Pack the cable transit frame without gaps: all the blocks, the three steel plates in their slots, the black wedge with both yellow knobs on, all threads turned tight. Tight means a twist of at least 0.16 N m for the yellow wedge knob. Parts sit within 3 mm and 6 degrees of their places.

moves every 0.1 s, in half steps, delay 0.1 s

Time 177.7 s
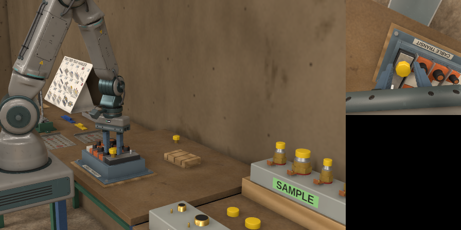C514 R449633628500600498404500528040e426497593

R500500500500388500500
R500500500500388500500
R498500500500388502500
R500500500500388502500
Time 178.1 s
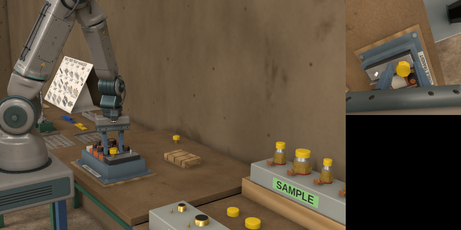C514 R449633628500600498412499452040e430499588

R502500500500390502500
R500500500500388502500
R500500502500388502500
R500500500500388500500e532518462
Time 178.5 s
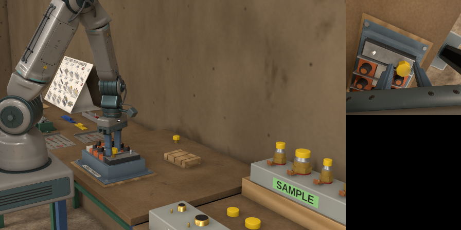C514 R449633628500600498472498404040e435501583

R500500500502388500500
R500500500500412502500
R500500500500454502500
hold
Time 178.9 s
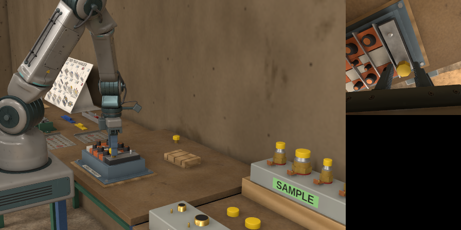C514 R449633628500600498535498406040e440504577

hold
hold
R500500500500500500480
hold
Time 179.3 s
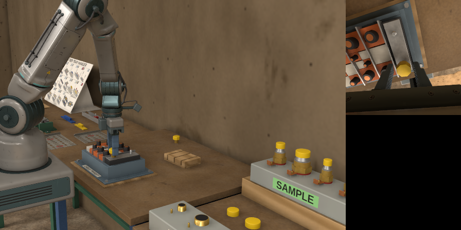C514 R449633628500600499540499408040e441504576

hold
hold
R500500500500524500500
R500500500500566498500
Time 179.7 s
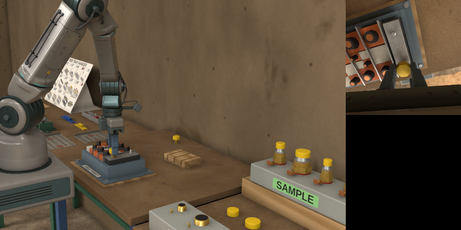C514 R449633628500600499540499408028e441504576

R498500500500598498500
R498500500498610498500
R500500500498612498500
R500500500500612498500
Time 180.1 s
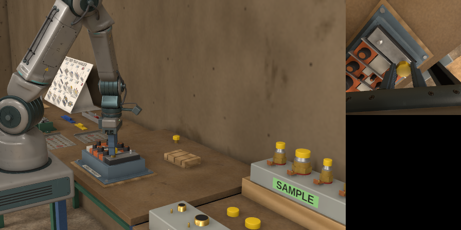C514 R449633628500600498474499403028e434500584

R500500500500612498500
R500500500500612500500
R500500500500612500500
R500500500498612498500
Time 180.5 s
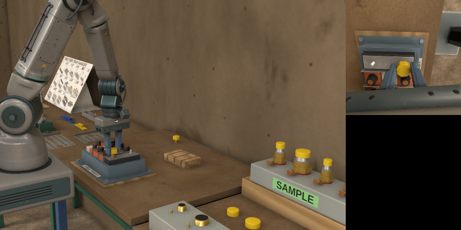C514 R449633628500600499413499450028e429498589

R500500500498612498500
R500500500500612498500
R500500498500612498500
R500500500500612498500
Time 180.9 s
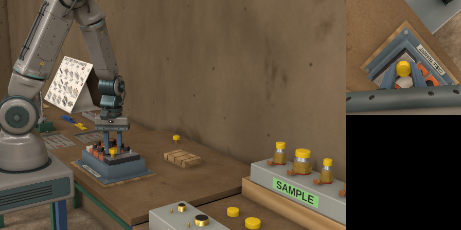C514 R449633628500600498401500516028e426497593

R500500500500612498500
R500500500500612498500
R500500500500612498500
R500500500500612498500e488498514
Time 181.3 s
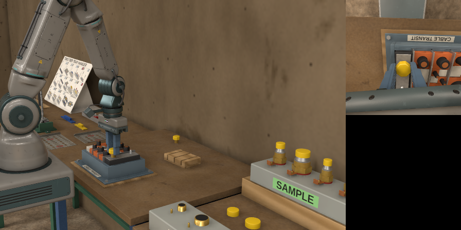C514 R449633628499600498450501587028e421497599

R500500500500612498500
R500500500500614498500
R500500500500614498500
R500500500500612498500
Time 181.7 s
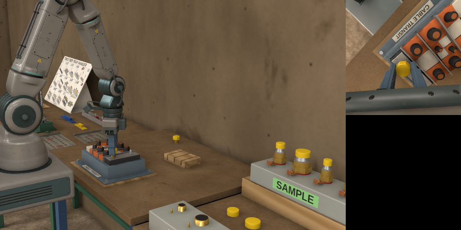C514 R449633628499600499516501599028e420496601

R500500500500612498500
R500500500500612500500
R500500500500612500500
R500500500500612500500
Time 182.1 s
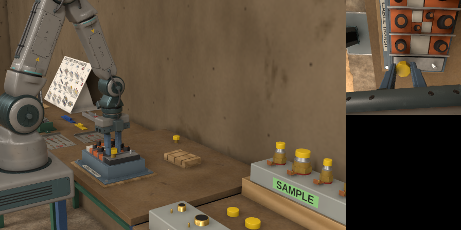C514 R449633628500600500587500550028e415496606

R500500500498612498500
R500500500498612498500
R502500500500588500500
R502500500500548500500
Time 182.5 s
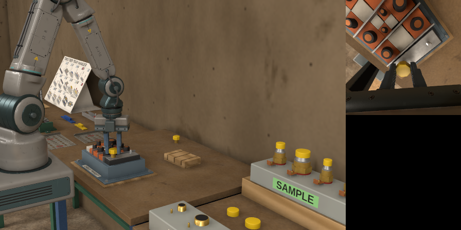C514 R449633628500600499597499475028e412497610

hold
hold
hold
R500500500500498500512
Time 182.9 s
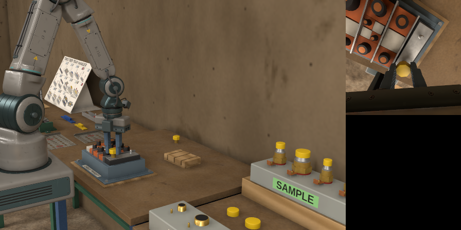C514 R449633628500600499593500463028e412497611

hold
hold
R500500498
R500500498500478500500
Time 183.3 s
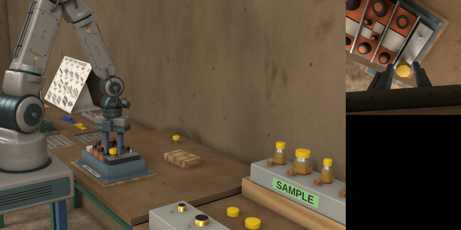C514 R449633628500600499593500464040e412497611

R500500500500436500500
R500500500500402502500
R500500500500388502500e520498472
R500500500500388502500
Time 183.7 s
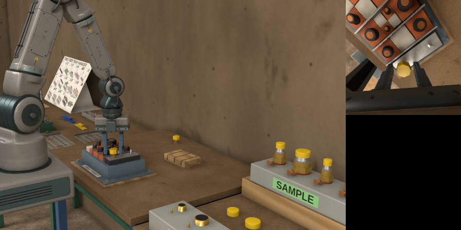C514 R449633628500600499598501520040e415497607

R500500500500388502500
R500500500500388502500
R500500500500388502500
R500500498500388502500
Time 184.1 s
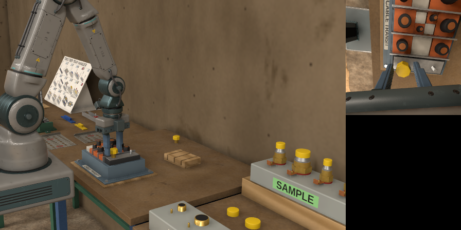C514 R449633628500600499555501584040e418497603

R498500500500388502500
R500500500500388502500
R500500500500388502500
R500500500500388502500
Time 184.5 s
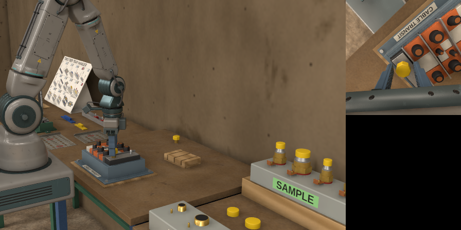C514 R449633628499600498480501598040e421497599

R500500500500388502500
R500500500500388500500
R500500500500388500500
R498500500500388502500
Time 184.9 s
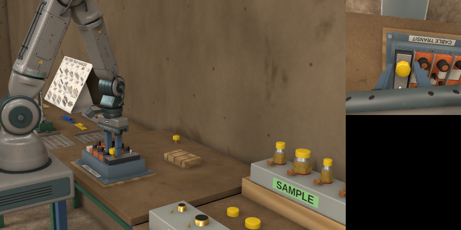C514 R449633628500600498422501563040e423497597

R500500500500388502500e522504474
R500500500500388502500
R500500498500388502500
R500500500500388500500
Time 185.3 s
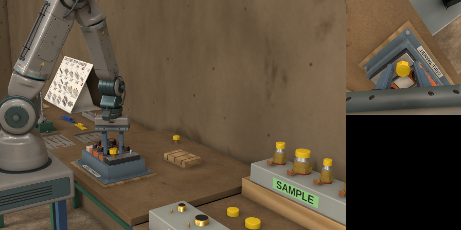C514 R449633628500600498402499480040e428498591

R500500500500388500500
R500500500500388502500
R500498500500388502500
R500500500500388502500e530514464
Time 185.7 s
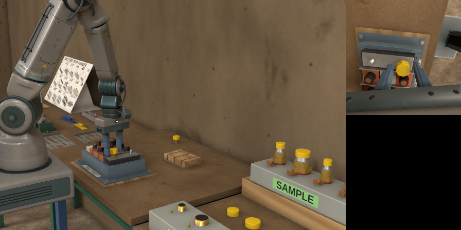C514 R449633628500600498445498416040e432500586

R500500500500388500500
R500500500500388502500
R500500500500388502500
R500500500500412502500
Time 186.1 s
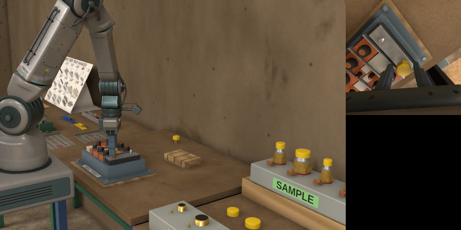C514 R449633628500600498521498402040e439503578

R500500500500454500500
hold
hold
hold
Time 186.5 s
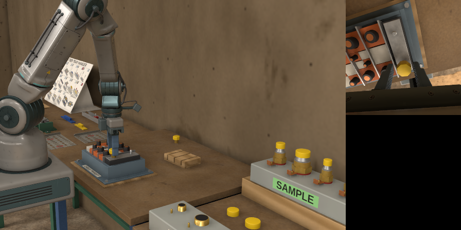C514 R449633628500600498540498408040e440504577

R500500498500500500480
hold
R500500500
hold
R500500500500524500500
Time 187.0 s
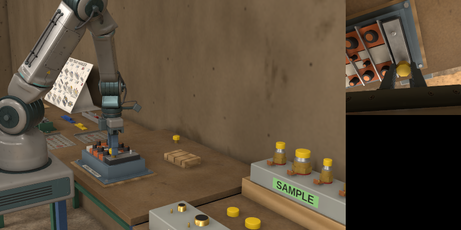C514 R449633628500600498540498408028e440504577

R500500500500568500500
R500500500500602498490
R500500500500614498500
R500500500500616498500
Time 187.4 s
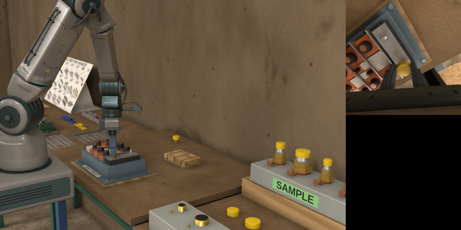C514 R449633628500600499492499400028e435501582

R500500500500616498500
R500500500498616498500
R500500500500616498500
R500500500500616498500
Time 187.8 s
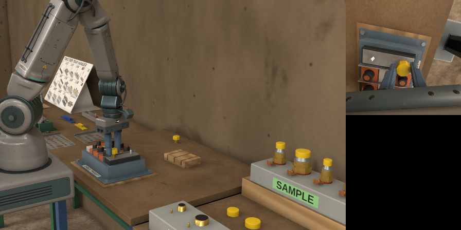C514 R449633628500600498422499437028e430499589

R500500500500616498500
R500500500498616498500
R500500498498616498500e484494522
R500500498500616498500
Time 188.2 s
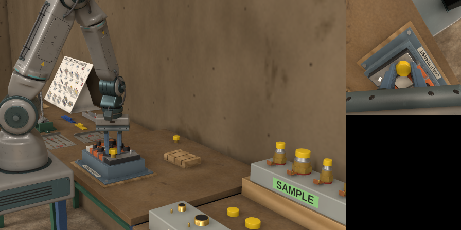C514 R449633628499600498401499513028e426498594

R500500498500616498500
R500500498498616498500
R500500500498616496500
R500500498498616498500
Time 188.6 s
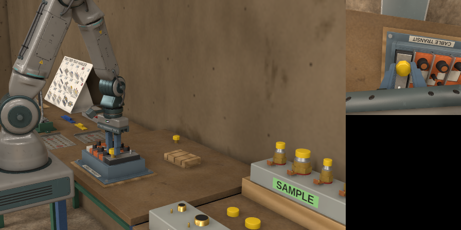C514 R449633628499600499442501581028e422497598

R500500498500616498500
R500500498500616498500
R500500500498616498500
R500500500498616500500
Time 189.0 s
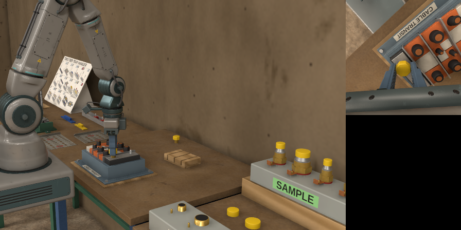C514 R449633628500600499509501600028e420496601

R500500500498616500500
R500502500500616500500
R500502500498616500500e488502516
R500502500498594500500
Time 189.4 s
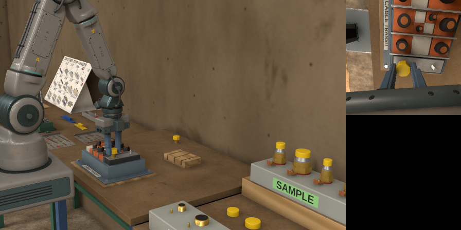C514 R449633628500600499578500563028e416496605

R500500500500552500500
hold
hold
R500500500500504500512
